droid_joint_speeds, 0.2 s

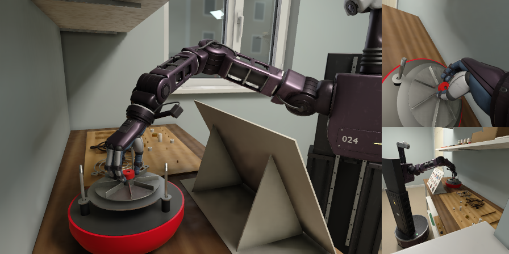R joints -33 118 11 84 110 -33 15, 523 -456 139, 1 5 -100, 99 -17 0, 30, tips 9 16 105, 20 58 105, 5 58 105, -9 34 56, -18 32 50. Torso joints 634. Base. Camera 892 -106 375, -85 -46 -25, -48 88 2

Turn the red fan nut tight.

[0.32, -0.19, -0.22, 0.13, -0.13, -0.07, -0.04, 0.69, 0.000, 0.000, 0.000, 0.000, 0.000, 0.000, 0.000, 0.000, 0.000, 0.000, 0.000, 0.000, 0.000, 0.000, 0.000, 0.000, 0.000, 0.000, 0.00]
